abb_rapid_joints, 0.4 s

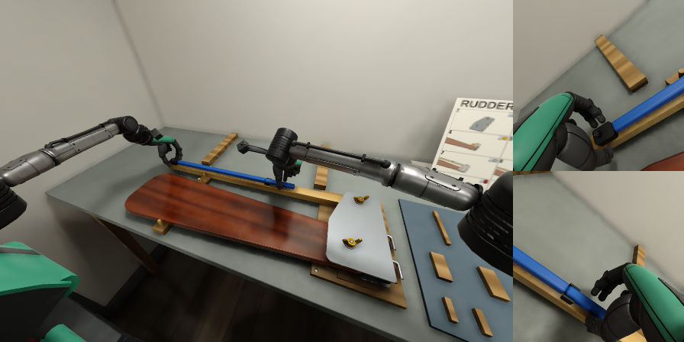R joints 93 2 -92 76 51 -77 78, 563 119 57, 0 0 -100, 100 2 0, 29, tips 15 24 124, 24 69 126, 7 69 125, -10 41 65, -22 39 58. L joints 78 77 -73 66 96 -50 -14, 561 575 55, 0 -1 -100, -100 -1 0, 37, tips 15 -21 125, 24 -72 126, 7 -73 125, -10 -41 65, -21 -39 59. Torso joints 240. Base. Head 21 31. Camera 141 32 443, 72 30 -62, 35 -94 -5
T_ROB_R: MoveAbsJ [93.3,2.5,-92.5,76.1,50.6,-76.8,77.9], vmax, fine, tool0;
T_ROB_R: g_MoveTo 29.4;
T_ROB_R: Set_thumb [15.1,24.3,124.1];
T_ROB_R: Set_index [24.0,68.9,125.5];
T_ROB_R: Set_middle [6.7,68.5,125.3];
T_ROB_R: Set_ring [-10.0,41.2,64.6];
T_ROB_R: Set_little [-21.7,39.3,58.5];
T_ROB_L: MoveAbsJ [78.1,76.5,-73.4,66.0,95.6,-49.8,-13.8], vmax, fine, tool0;
T_ROB_L: g_MoveTo 36.8;
T_ROB_L: Set_thumb [15.4,-20.7,124.8];
T_ROB_L: Set_index [24.2,-72.5,125.7];
T_ROB_L: Set_middle [6.7,-72.6,125.2];
T_ROB_L: Set_ring [-10.1,-41.3,65.2];
T_ROB_L: Set_little [-21.5,-38.8,59.0];
Set_torso [239.6];
Set_base [0.0,0.0,0.0];
Set_head [20.7,31.4];

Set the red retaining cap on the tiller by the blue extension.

T_ROB_R: MoveAbsJ [96.3,2.6,-91.2,76.7,53.4,-78.6,76.9], vmax, fine, tool0;
T_ROB_R: Set_thumb [14.9,23.9,124.3];
T_ROB_R: Set_index [23.9,69.0,125.5];
T_ROB_R: Set_middle [6.7,68.6,125.2];
T_ROB_R: Set_ring [-10.0,40.5,66.2];
T_ROB_R: Set_little [-20.9,39.3,59.3];
T_ROB_L: MoveAbsJ [80.8,76.9,-71.9,66.6,94.0,-53.9,-12.9], vmax, fine, tool0;
T_ROB_L: g_MoveTo 37.0;
T_ROB_L: Set_thumb [15.5,-20.1,124.7];
T_ROB_L: Set_index [24.1,-72.5,125.7];
T_ROB_L: Set_middle [6.6,-73.1,125.1];
T_ROB_L: Set_ring [-10.1,-40.3,65.6];
T_ROB_L: Set_little [-21.2,-38.9,59.3];
Set_base [-0.1,-0.1,0.0];
